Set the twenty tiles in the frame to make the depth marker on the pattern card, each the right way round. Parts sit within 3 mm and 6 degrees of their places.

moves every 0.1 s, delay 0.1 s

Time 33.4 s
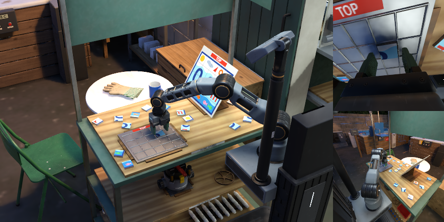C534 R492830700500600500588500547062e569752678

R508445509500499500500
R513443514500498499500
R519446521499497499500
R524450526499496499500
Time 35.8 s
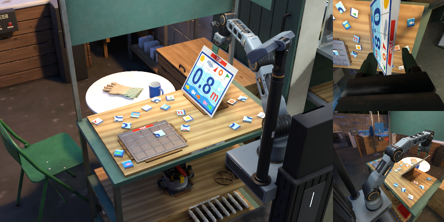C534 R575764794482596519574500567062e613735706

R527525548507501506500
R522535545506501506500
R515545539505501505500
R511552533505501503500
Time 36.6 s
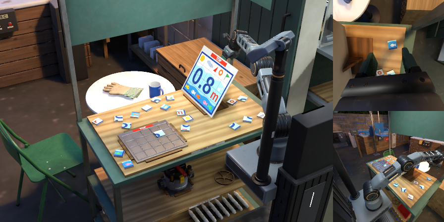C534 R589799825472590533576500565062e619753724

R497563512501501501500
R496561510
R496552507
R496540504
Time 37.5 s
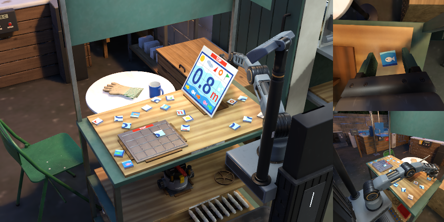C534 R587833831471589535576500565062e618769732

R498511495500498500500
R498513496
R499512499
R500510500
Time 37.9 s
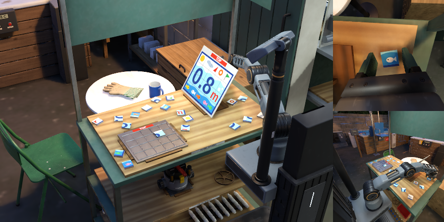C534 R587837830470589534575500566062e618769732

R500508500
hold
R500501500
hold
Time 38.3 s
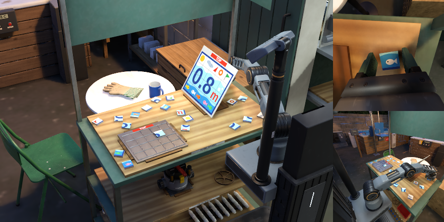C534 R587840829470589534575500566062e617770733

hold
R500500500500500500474
hold
hold
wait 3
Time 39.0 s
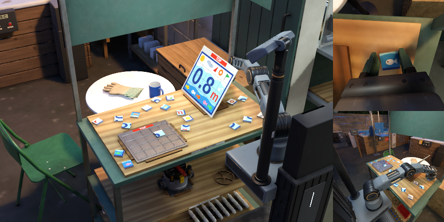C534 R587840830470589534575500566046e617771733

hold
hold
R500492500
R500480500
R502465498
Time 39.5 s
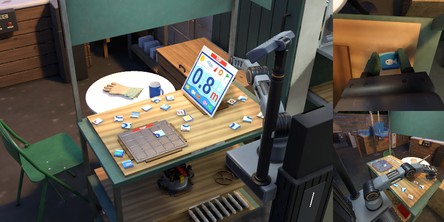C534 R587839830470589534575500566045e617770733

R504455496500499500500
R505448493
R505444491
R503441488500499500500
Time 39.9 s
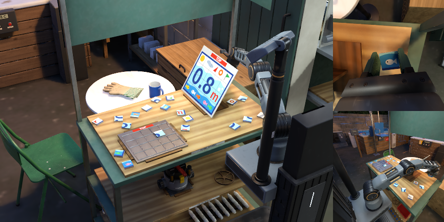C534 R588822828470589534575500566045e619761729

R502441486500498500500
R500442483500497500500
R499443480499496500500
R495445475499495500500
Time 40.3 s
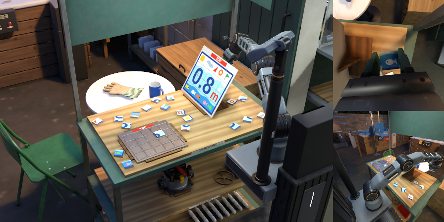C534 R589797822469589534573500568045e620749722

R492448470500494500500
R487453464500493500500
R483459458500492500500
R478468454499491500500
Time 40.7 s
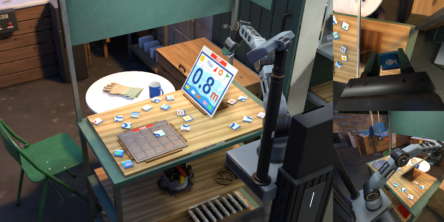C534 R586775810466589531567500574045e621738712

R475477450499491500500
R472487448499491500500
R469494447500492500500
R467500447500493500500
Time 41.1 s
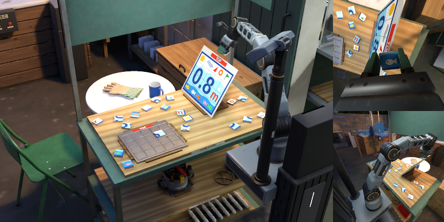C534 R576764789463589526558500582045e620727696

R466504448499494500500
R466507449499496500500
R466509451500497500500
R465511452500499500500
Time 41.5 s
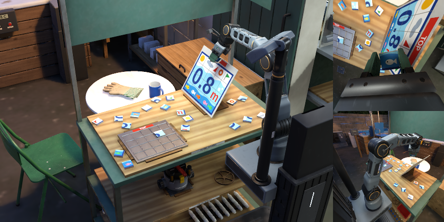C534 R562765768461589523551500586045e621721681

R465514453
R465517454499502500500
R464518455500503500500
R464520456500504500500
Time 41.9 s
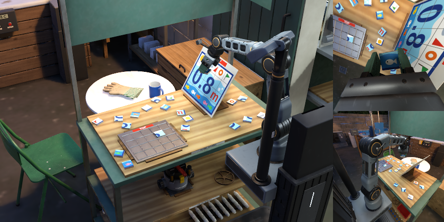C534 R547771747461589523551500586045e621719671

R465522457500505500500
R465523458500506500500
R465524458500506500500
R465527459499507500500
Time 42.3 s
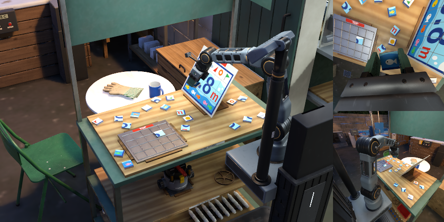C534 R532780729463589527557499582045e619719668

R466528460499508501500
R466528461500508501500
R466529461500508500500
R467530461500509500500
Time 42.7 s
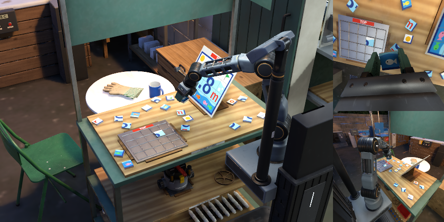C534 R517792712466589530566500575045e610721668

R467531461500509501500
R467531461500509501500
R468532462500510500500
R468533463500510500500
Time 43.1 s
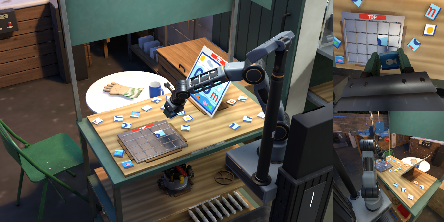C534 R503805695470589535575500566045e595726666

R468534463500509501500
R468535463500509501500
R468535464500509501500
R471533468500508500500
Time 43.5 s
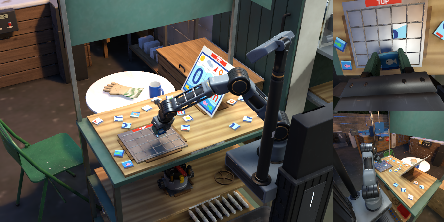C534 R489819679476589539584499554045e578738660

R477529475499505500500
R485520485499503501500
R493509494
hold
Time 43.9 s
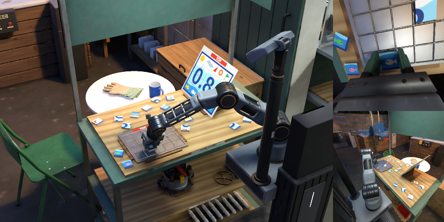C534 R479832668479589540588500547045e567751655

hold
hold
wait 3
R500499501
hold
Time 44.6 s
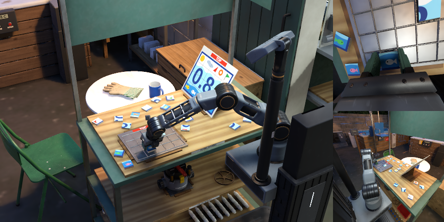C534 R479832668479589540588500547045e566752655

hold
hold
R501507499
R501513498
R501513499
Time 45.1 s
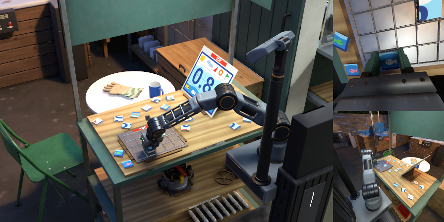C534 R479834668479589540588500547045e566752655

R500508500500501500500
R500504500
hold
hold
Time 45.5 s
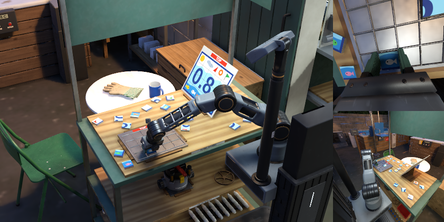C534 R479837668479589540589500546045e565754654

hold
R500500500500500500517
hold
hold
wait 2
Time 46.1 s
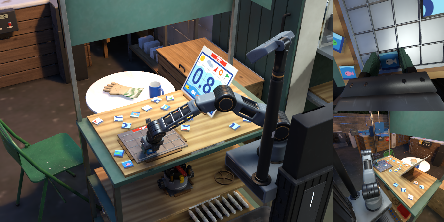C534 R479837668479589540589500546055e565754654

hold
R501494500
R501485500
R502472500499500499500
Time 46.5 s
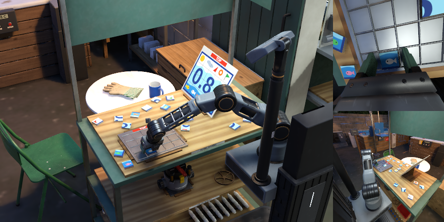C534 R479835668479589540589500546062e565753654

R506460498497500498500
R512451502494501497500
R519448510492502496500
R524449518490503495500
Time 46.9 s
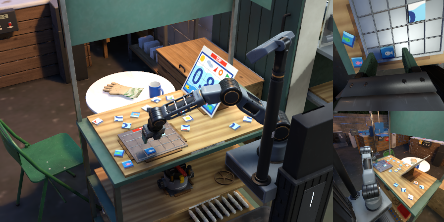C534 R483818668482592535589500545062e571746656

R528451523489503494500
R531453526489503494500
R533456528489503494500
R536458529489503495500
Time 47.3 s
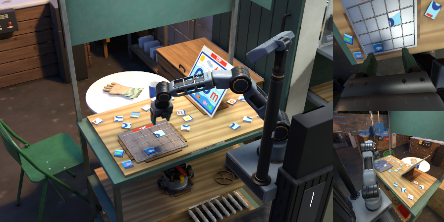C534 R494798678490597521591500542062e582735662

R538460530489503495500
R540463530490503495500
R541465530491503495500
R544467530493502496500
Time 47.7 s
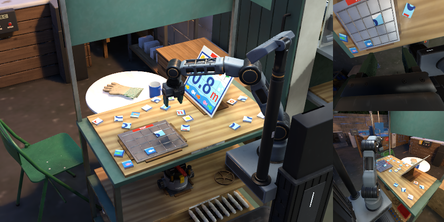C534 R510781690497600507592500538062e593727668

R547470529494502497500
R550473528494503497500
R551476527495503497500
R552479527497502498500
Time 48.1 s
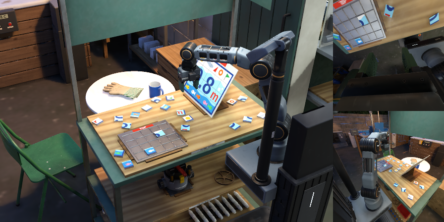C534 R530769702501600497594500535062e606722670

R554481527498502499500
R555483527498503499500
R555485527499504499500
R554488528500505499500
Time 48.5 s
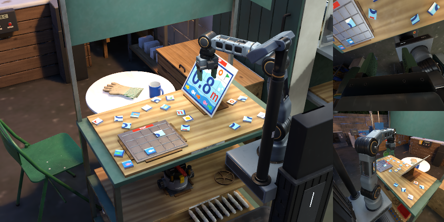C534 R553761713501600494595501532062e620718667

R555490529501505499500
R555492530501506499500
R555494531501508499500
R553496533502509499500
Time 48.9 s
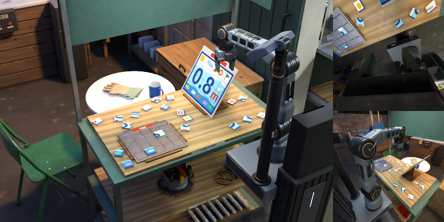C534 R575757725501600494597501524062e628717663

R552497536502511499500
R550500539502513499500
R547502542502514499500
R544506545502516499500
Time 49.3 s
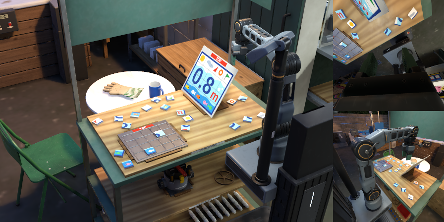C534 R597756740500600497600500508062e630717663

R541511548502518499500
R536519549502519499500
R530527548502519499500
R524536545501518499500
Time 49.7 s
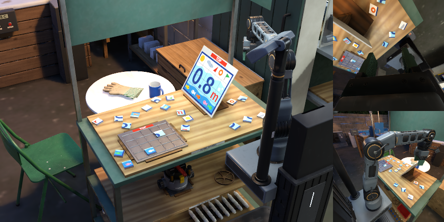C534 R613761759500600499599500483062e628719675

R517545541501517499500
R510552536501514499500
R505556530501512500500
R501558525501509500500
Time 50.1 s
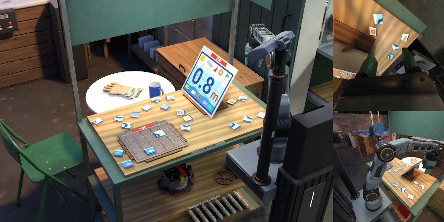C534 R619783777500600499592500460062e628725693

R498560521501507500500
R495561518501506499500
R493562515501505499500
R492562512501503500500
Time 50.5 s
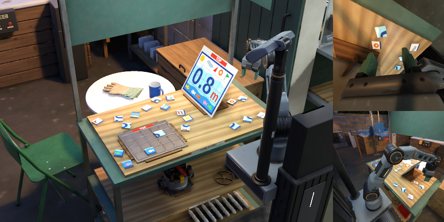C534 R617805784500600500588500452062e627729702

R491563510500502500500
R491558507500502500500
R492548505
R494531503
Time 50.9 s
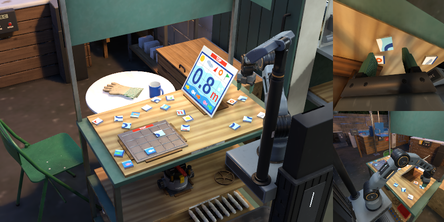C534 R614829787500600499587499450062e624738713

R497515501
hold
hold
hold
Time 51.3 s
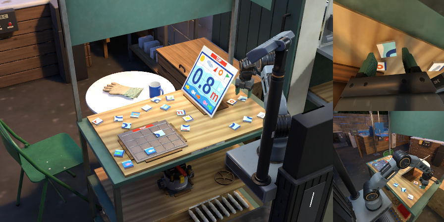C534 R613835788500600500586500450062e623741716

R499510501
R498519502500501500500
R498518502
R499510501
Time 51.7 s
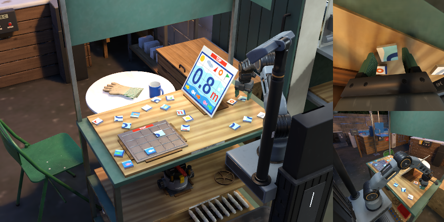C534 R612840788500600500586500449062e623743718

R500504500
hold
hold
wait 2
R500500500500500500474
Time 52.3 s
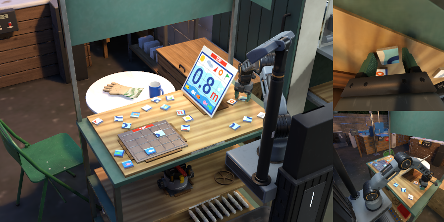C534 R612842789500600500586500449062e623744719

hold
hold
hold
hold
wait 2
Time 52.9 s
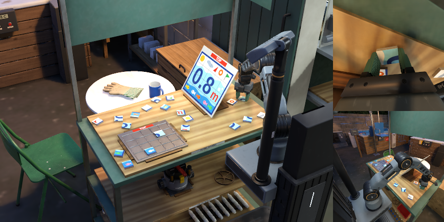C534 R612842789500600500586500449046e623744719

hold
R500498500
R500486500
R501474497500501500500
R505468486500504500500
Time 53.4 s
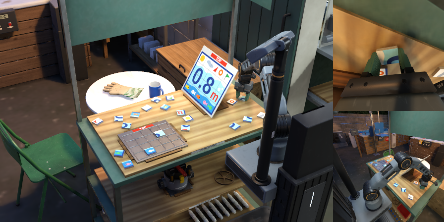C534 R612840789500600500586500449045e623744718

R509470473500508500500
R511474461500512500500
R512480454500515500500
R511486449499511500500
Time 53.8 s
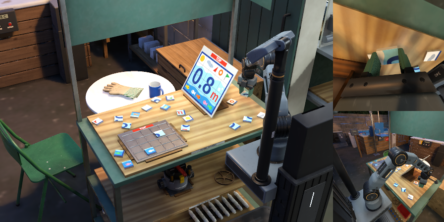C534 R615827779500600501580500440045e625733706

R509491447499504500500
R501498447499495500500
R492503450500488500500
R484508461499486500500
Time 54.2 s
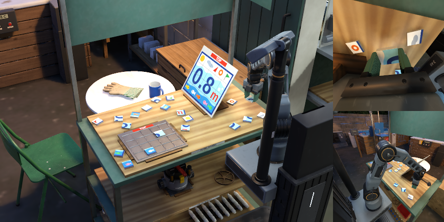C534 R618823757500600501576501435045e628723689

R482509474499487500500
R487507488499492500500
hold
hold
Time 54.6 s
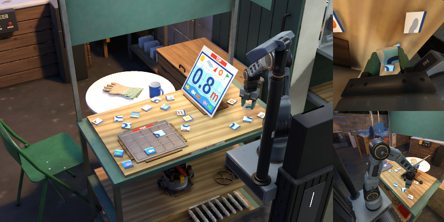C534 R612826745500600500586500449045e626721682

hold
B497500500
B489500500
B476500501
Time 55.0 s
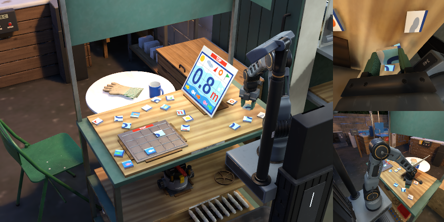C534 R612826745500600500586500449045e626721682

B463500506
B452499510
B444499510
B438498508
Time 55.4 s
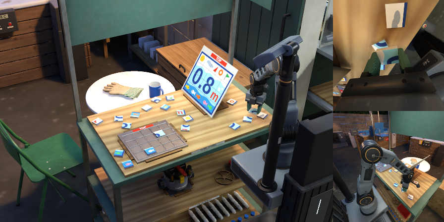C534 R620826733500600500585500448045e633721670

B435498507
B435498506
B438498504
B443498503
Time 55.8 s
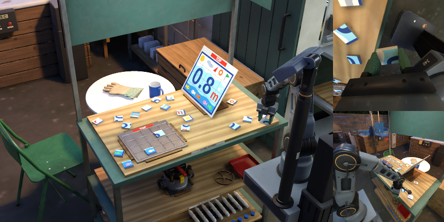C534 R631826708500600500586500449045e645721646

B451498501
B461498499
B474498498
B487498497
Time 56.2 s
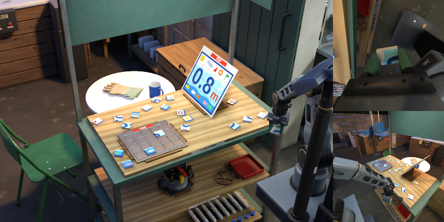C534 R640826689500600500586500450045e655721627

B496498499
B500498507
B501498517
B501498528
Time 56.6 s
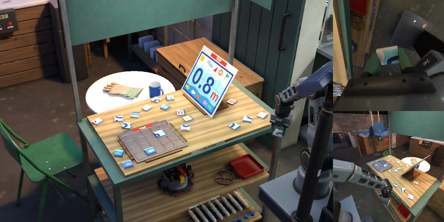C534 R641826687500600500586500450045e656721624

B500498536
R499500499 B500498544
B500498550
B500498556
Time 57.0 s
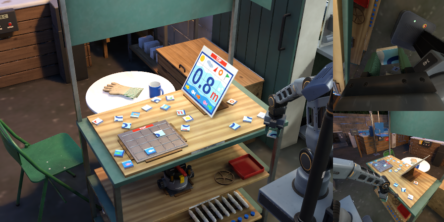C534 R630826683500600500592500460045e651721622

B500498563
B500498568
B501498573
B501498577
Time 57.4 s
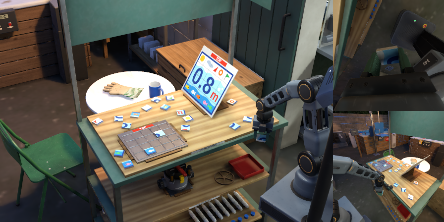C534 R615826675500600500597500475045e647721619

B501498581
B500498584
B501498586
B501498586
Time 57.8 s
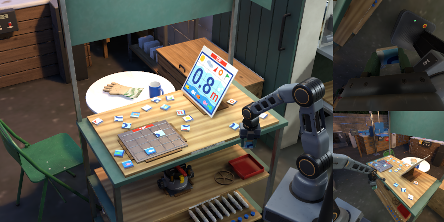C534 R597826660500600500600500499045e641721613

R499500500 B501498586
B500498586
B501498584
B501498580
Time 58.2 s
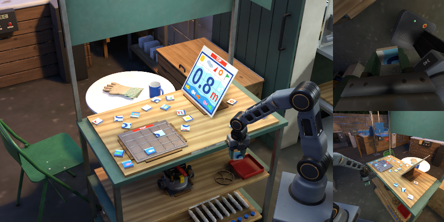C534 R581826639500600500597500524045e635721605

B501498576
B501498573
B501498567
B501498561
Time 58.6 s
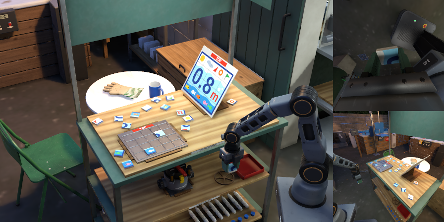C534 R572826618500600500589500545045e632721597

B501498554
B502497547
R500500501 B502497540
B502497533
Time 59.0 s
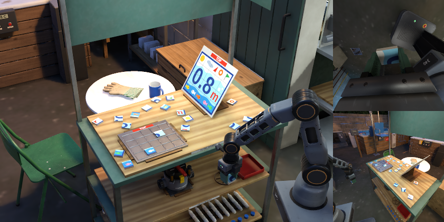C534 R569826602500600500581500559045e632721591

B502497525
B502497516
R500500501 B502497508
B508497502
